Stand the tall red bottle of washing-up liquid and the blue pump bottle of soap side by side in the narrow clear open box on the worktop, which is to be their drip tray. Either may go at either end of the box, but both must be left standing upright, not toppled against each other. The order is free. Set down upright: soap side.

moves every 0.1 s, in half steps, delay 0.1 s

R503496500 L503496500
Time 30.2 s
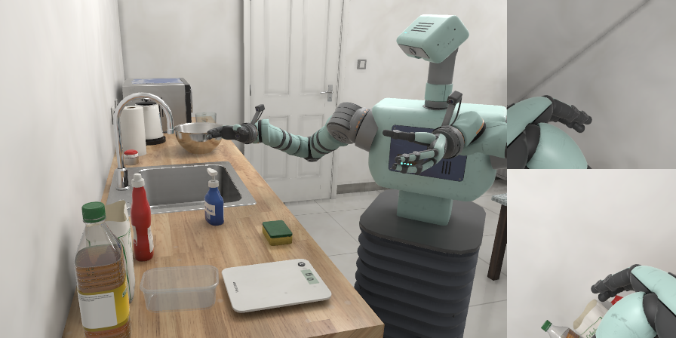C517 R484560529501487401400504498080t513490603i518589604m503590605e557594618 L566545433400493503505469595081t513510603i518411604m503411605e667547410

R503498500 L504494502
Re504498499 L504486502e503478503
Re507494496 L504478502e505462506
Re509492495 L504472502e507456507
Re512490495 L506468503e508452509
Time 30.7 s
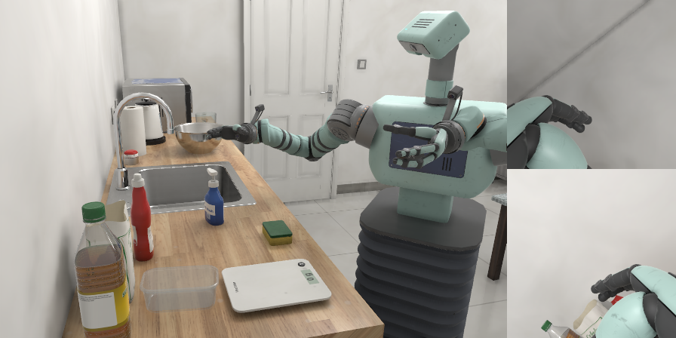C517 R484560529501487401400504498080t513490603i518589604m503590605e558594618 L566541433400493503505469595081t513510603i518411604m503411605e667542411

Re513488494 L504464502e508450509
Re515486492 L503460500e505448509
Re513488491 L501462499e505450509
Re513488491 L501466499e505454509
Re512490489 L503470500e505460506
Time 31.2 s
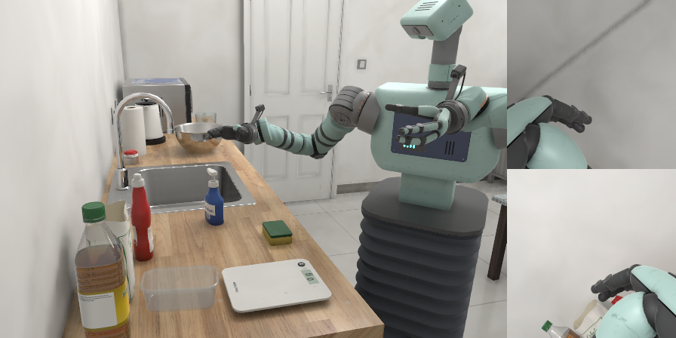C517 R484560529501486401400504498080t513490603i518589604m503590605e561591616 L566531433400493503505469595081t513510603i518411604m503411605e669528413

R503496500e510492491 L503474500e504466504
Re507494493 L501482499e503476503
Le500484503
hold
R501496501
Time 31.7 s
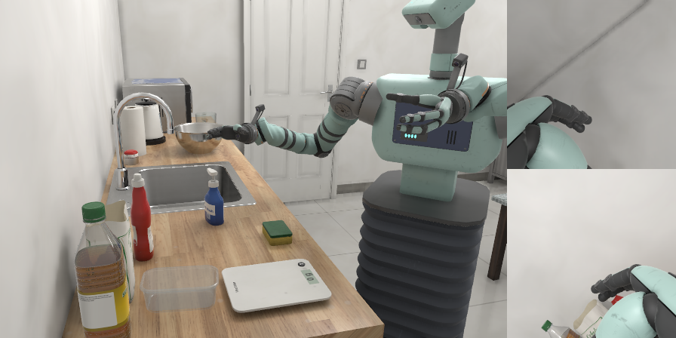C517 R484560529501486401400504498080t513490603i518589604m503590605e564589613 L566527433400493503505469595081t513510603i518411604m503411605e670520415

hold
hold
hold
R503494497501500501500
R503492492505500506500
R501490483512498513500e482510489
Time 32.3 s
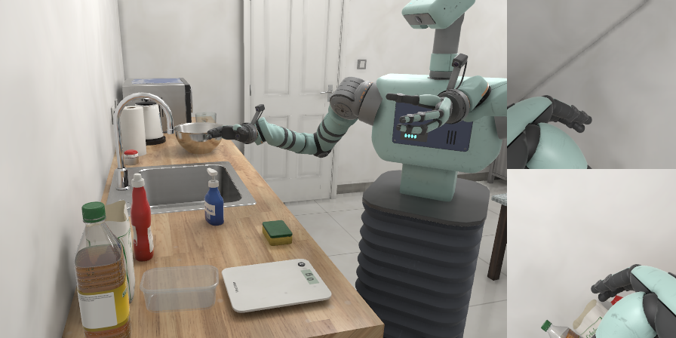C517 R484560529501487401400504498080t513490603i518589604m503590605e564588613 L566527433400493503505469595081t513510603i518411604m503411605e670520415

R497484473519496524500e470518479
R492478464527498532500e457516474
R485472460533504540500e446514468
R476462462539510546500e437516457
R463448468544520552500e426512448
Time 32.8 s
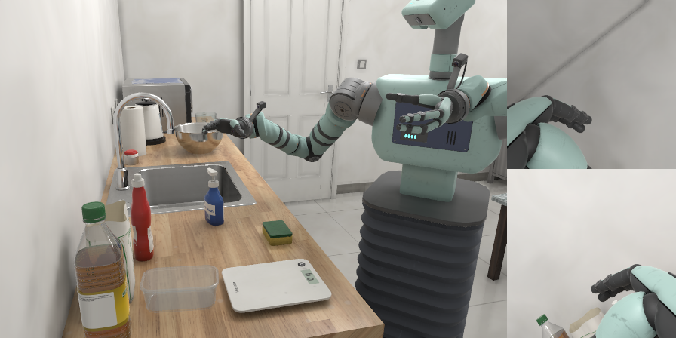C517 R482557521502509400402479496080t513490603i518589604m503590605e554592607 L566527433400493503505469595081t513510603i518411604m503411605e670520415

R450430481544532557500e421506439
R436406501542548562500e416500431
R432378526531564555500e412494421
R451376536493562528500e424500404
R482410519447542492500e453516394 L506496500
